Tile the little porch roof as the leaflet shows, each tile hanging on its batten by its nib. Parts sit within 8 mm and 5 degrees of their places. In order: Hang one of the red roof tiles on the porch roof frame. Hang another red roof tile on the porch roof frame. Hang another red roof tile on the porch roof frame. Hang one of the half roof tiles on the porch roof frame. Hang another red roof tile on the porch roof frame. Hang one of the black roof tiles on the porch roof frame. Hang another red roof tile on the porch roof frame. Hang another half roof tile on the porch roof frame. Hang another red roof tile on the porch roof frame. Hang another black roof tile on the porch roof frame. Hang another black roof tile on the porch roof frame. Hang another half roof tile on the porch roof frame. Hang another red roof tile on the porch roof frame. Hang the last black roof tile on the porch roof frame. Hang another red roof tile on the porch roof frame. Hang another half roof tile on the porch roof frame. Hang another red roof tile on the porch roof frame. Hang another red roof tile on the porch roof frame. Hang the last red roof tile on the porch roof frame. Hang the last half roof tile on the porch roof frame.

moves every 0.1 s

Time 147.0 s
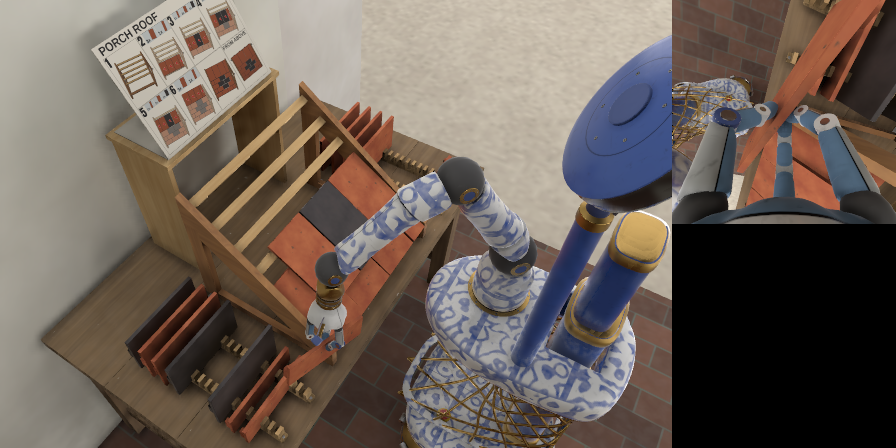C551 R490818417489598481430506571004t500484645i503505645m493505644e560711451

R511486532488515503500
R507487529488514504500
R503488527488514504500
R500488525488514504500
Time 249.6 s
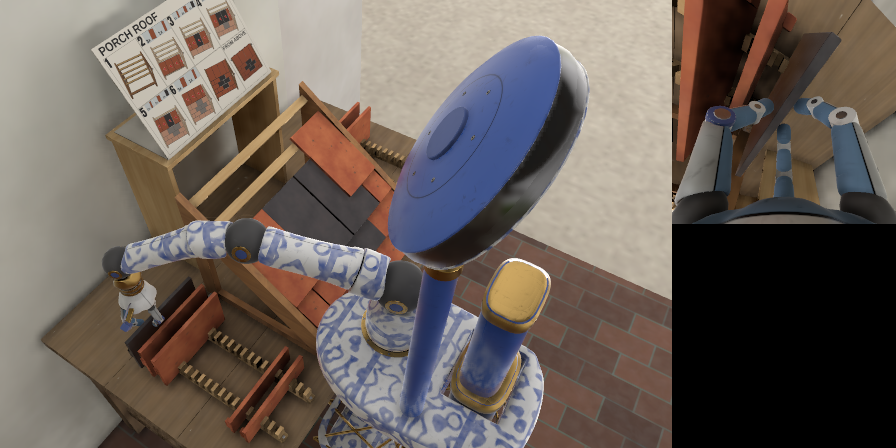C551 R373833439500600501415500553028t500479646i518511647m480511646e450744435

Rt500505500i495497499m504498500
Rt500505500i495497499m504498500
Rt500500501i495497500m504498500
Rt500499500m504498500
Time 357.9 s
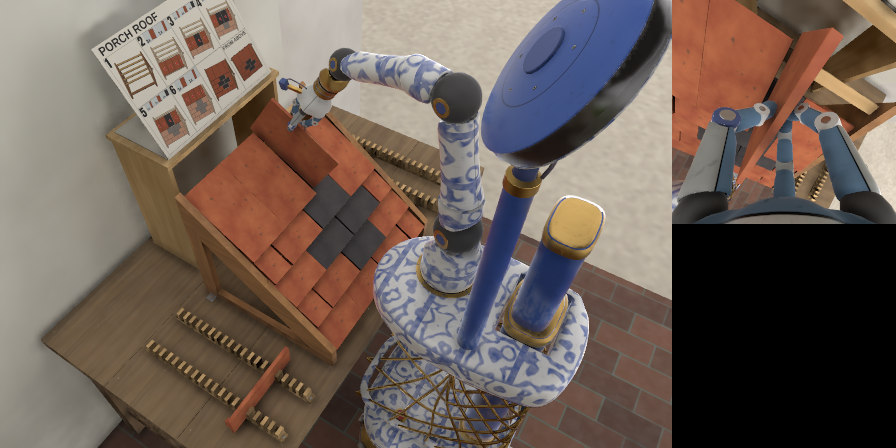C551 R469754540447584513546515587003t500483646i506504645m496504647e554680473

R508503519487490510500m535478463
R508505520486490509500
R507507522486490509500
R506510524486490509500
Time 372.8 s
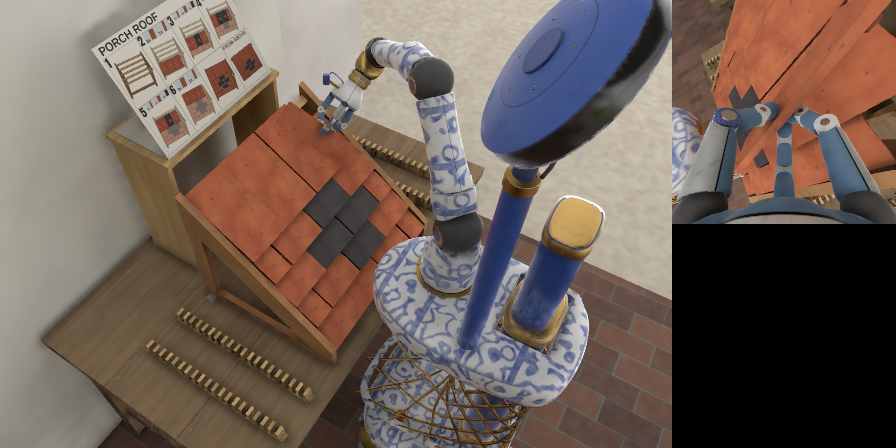C551 R487766551440565453492554584004t500485645i502505645m493505643e548697509

R515491549492510503500
R510501544493509503500
R506510534494507503500
R501514520497505502500
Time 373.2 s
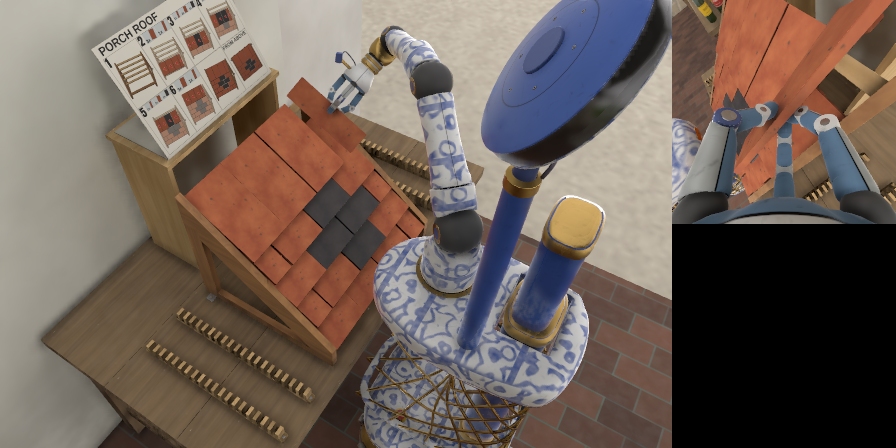C551 R491766569432557454500562578004t500485645i502505645m493505643e551709522

R499514511499503501500
R498508504
hold
hold
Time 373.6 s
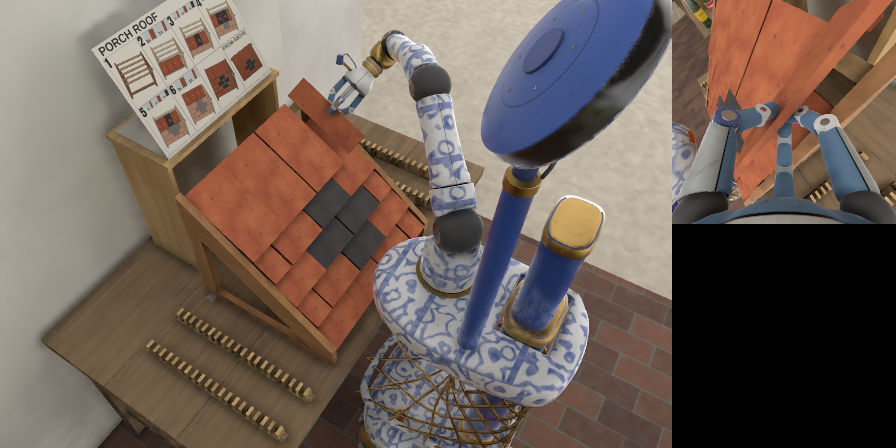C551 R491770573430556455501563578004t500485645i502505645m493505643e551712524

hold
hold
hold
R500500499
hold
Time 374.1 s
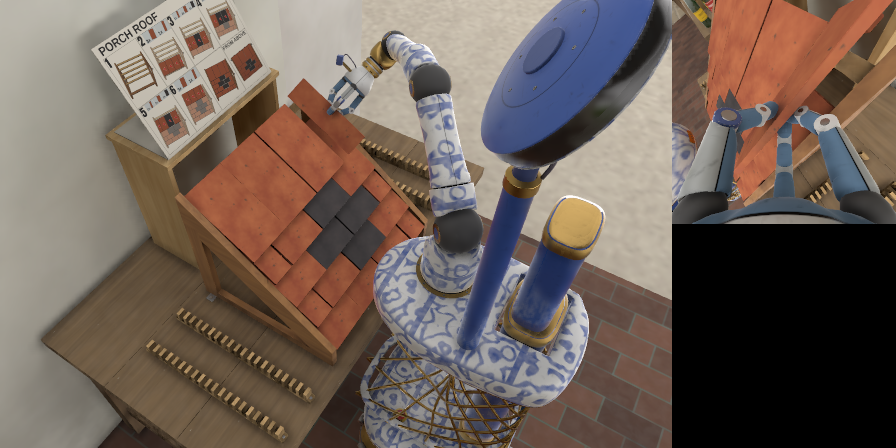C551 R490770572430556456501563578004t500485645i502505645m493505643e551712524

hold
hold
R496507502503498503500
R491514504505496506500
R491515505504497505500
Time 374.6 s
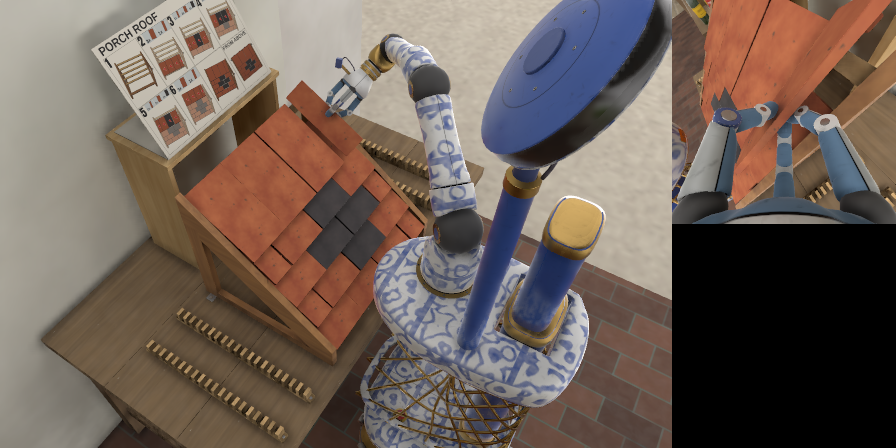C551 R488773573429555456496560580004t500485645i502505645m493505643e550714526

R494511504
R495509504500498500500
R495508505499496500500
R496509505498496500500
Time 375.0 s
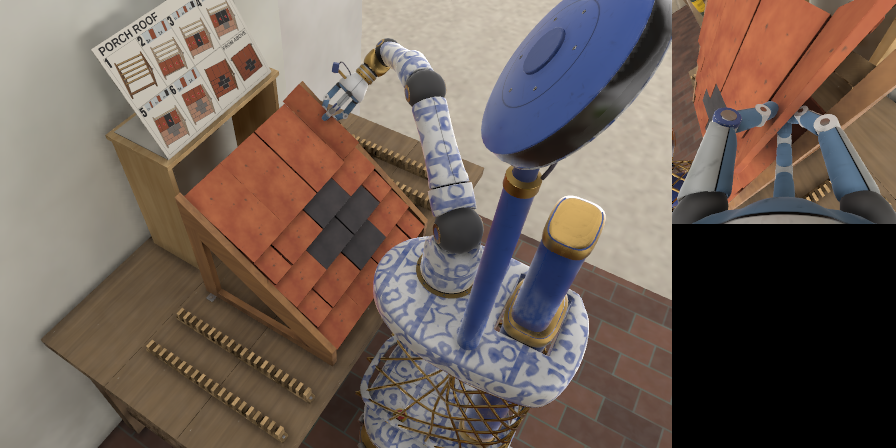C551 R486778575430554453492559580004t500485645i502505645m493505643e549720529

R497511503498498500500m529483474
R499510500498499500500
R501507498t500527483i470477467
R501505498t500526484i470477466m529481473
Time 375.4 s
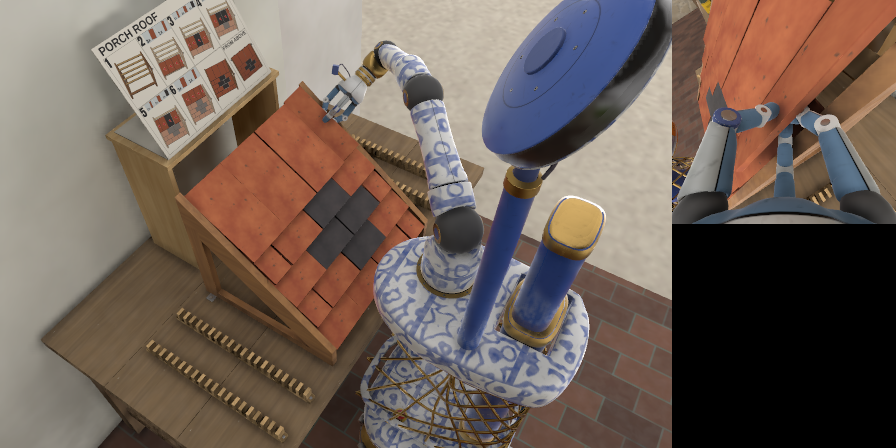C551 R486780575431552450490562578005t500486644i502507645m493506644e549725532

hold
R499503500
hold
Rt500520489i475481476m523485481
R499502499t500507497i491493494m509494495
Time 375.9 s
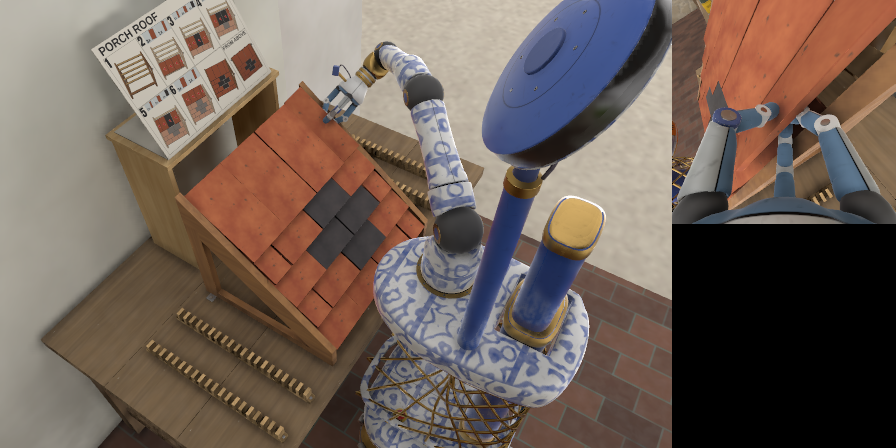C551 R487781575431552450490562578005t500485644i502507645m492506644e549724532

R499500499501499500500t500499500i501500500m499500500
Rt500499500i501500500m499500500
R499500499t500499500i501500499m499500499
Rt500498500i501500499m499501499
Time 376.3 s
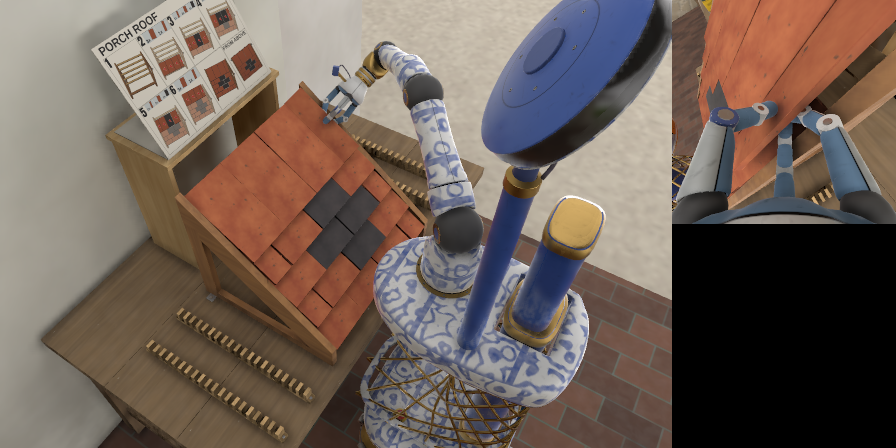C551 R487781575432553449489561578010t500483645i504509646m490507644e549724531

Rt500497499i503501499m497502499
R500499500t500497500
R502499500i503501500m497503500
R508500502t500501500i503501500
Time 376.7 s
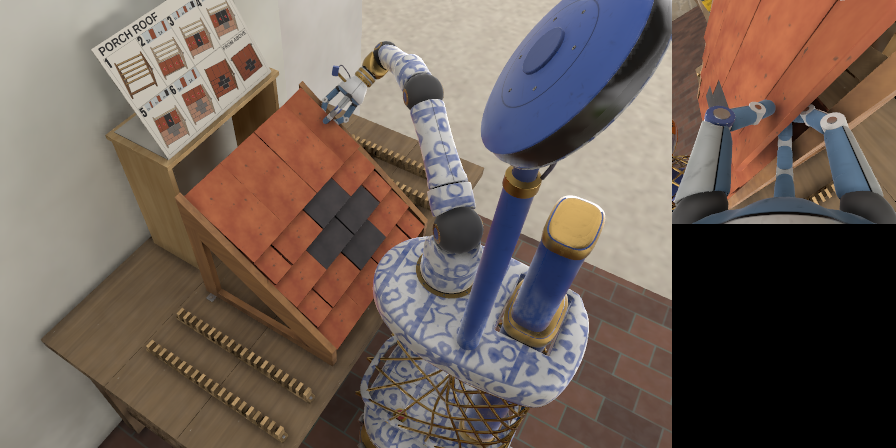C551 R486780574432553449489561579015t500480645i507510645m489508643e549724531

R515501504t500503500m498502501
R523501506t500504500
R527501507m500500501
R519500504i499498500m501499500
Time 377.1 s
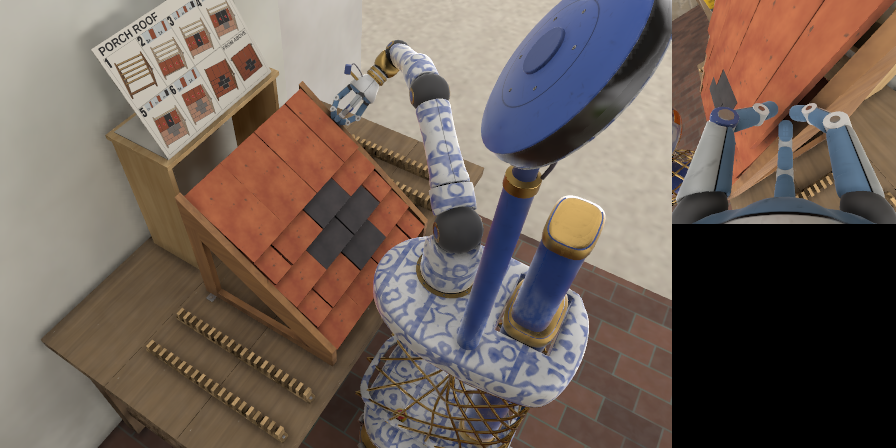C551 R496781577432553450489561579015t500484645i509511645m487510645e553724532

Rt500499500i503499500m499500500
Rt500497501i508501501m497500501
Rt500496502i508501501m496501502
R502498500t500495502i507502501m495501502
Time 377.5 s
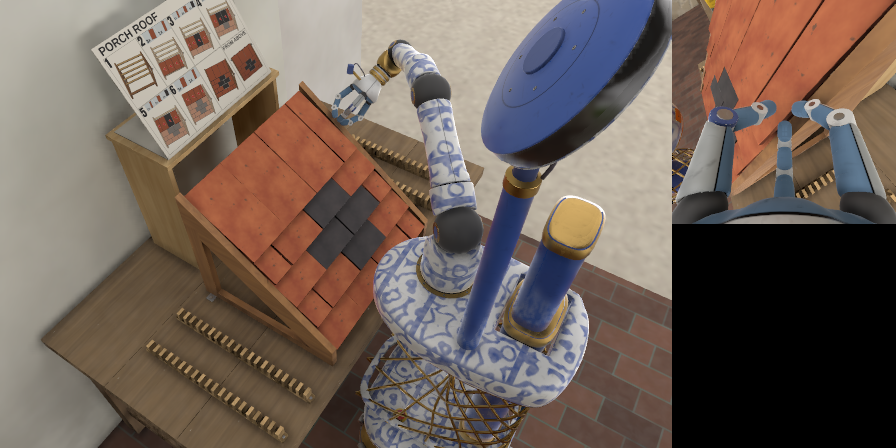C551 R497781577432553449489561579022t500481646i516511646m484510646e553724533

R509490500t500491501i509504500m491504501
R518480499t500487500i512506500m487506500
R528470494t500485500i514507500m486508500
R536465488
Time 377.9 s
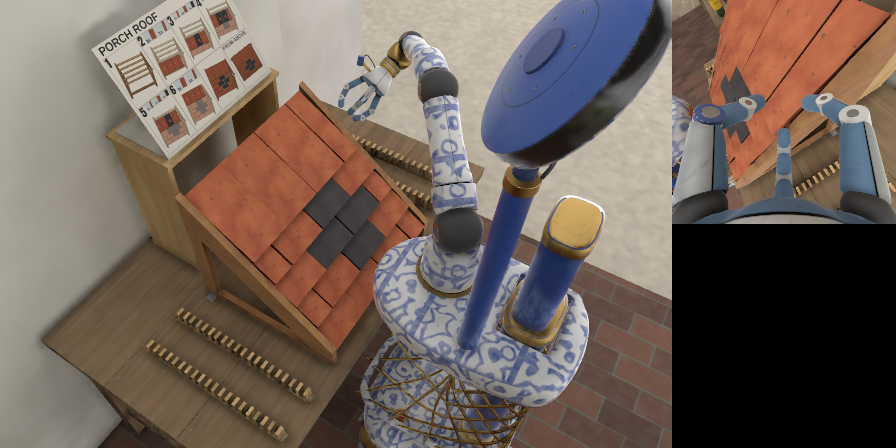C551 R506771576432553450489561579052t500465647i529517646m471517646e557719530

R540465481
R541469477
R537474477
R531479480
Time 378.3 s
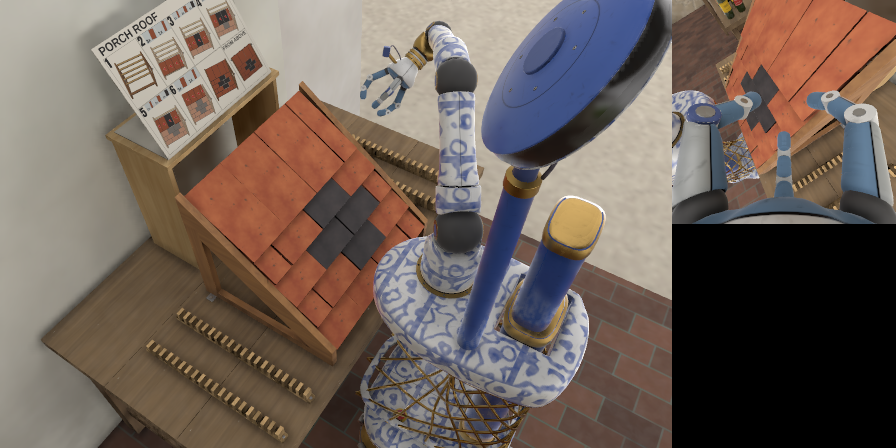C551 R520760568431553450489560579060t500462647i532519646m467519646e564706521

R523485485
R516490490
R508495495
hold
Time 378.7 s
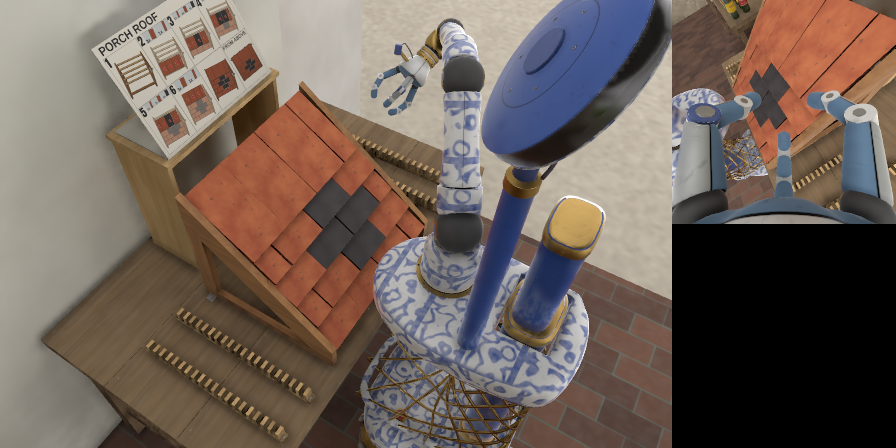C551 R528756563432553450489561579060t500462647i533519646m467519646e567701517

hold
R500500500499500500500
hold
hold
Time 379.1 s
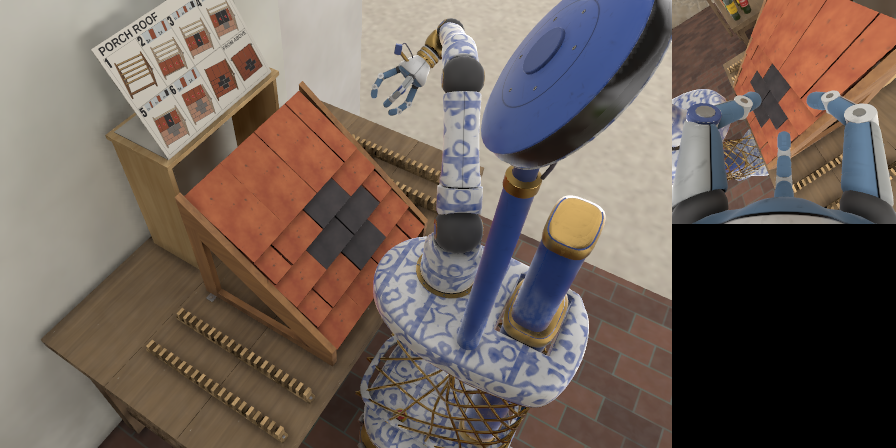C551 R528756563432553449489561578060t500462647i533519646m467519646e567702517

hold
hold
hold
hold
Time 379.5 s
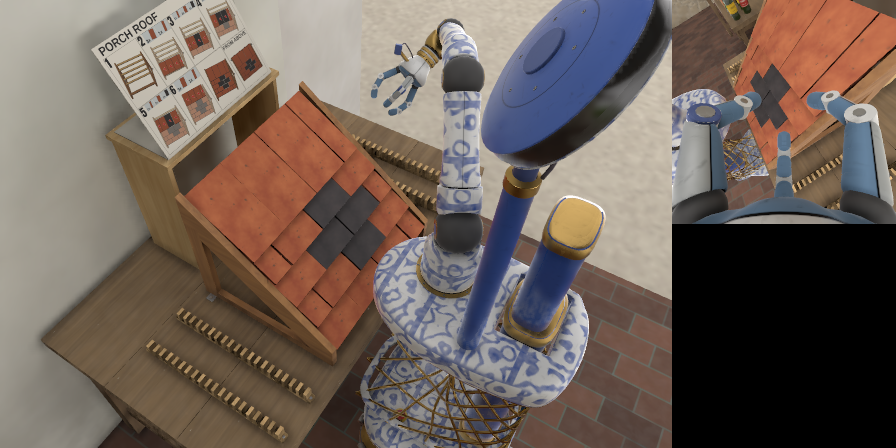C551 R528756563432553449489561578060t500462647i533519646m467519646e567702517

hold
hold
hold
hold
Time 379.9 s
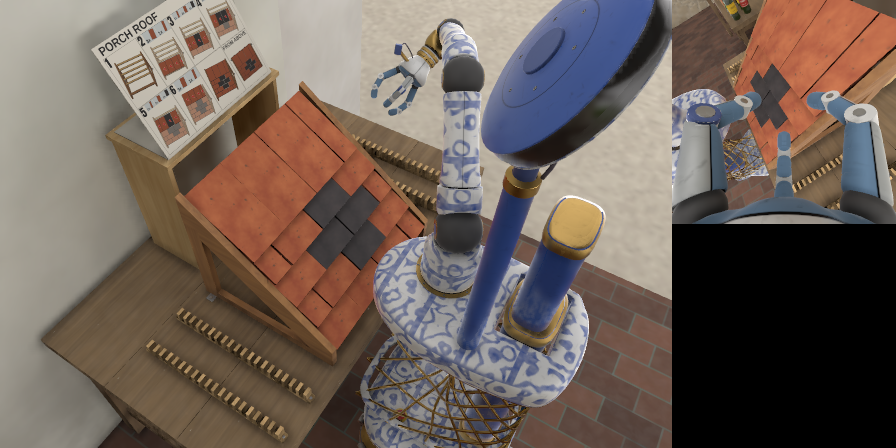C551 R528756563432553449489561578060t500462647i533519646m467519646e567702517

done
